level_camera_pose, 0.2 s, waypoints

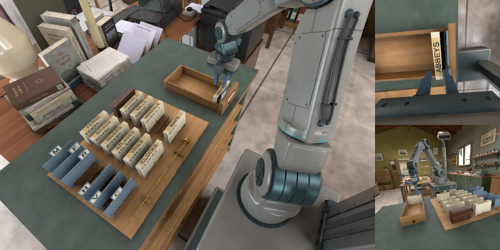R 124 566 623, 0 100 0, 84 0 -54, 25. Base. Camera 697, -1 81 59, 100 2 0
R531642406500600500584500446025 B500500500

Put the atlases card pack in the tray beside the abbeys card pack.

R520638398500600500584500446044
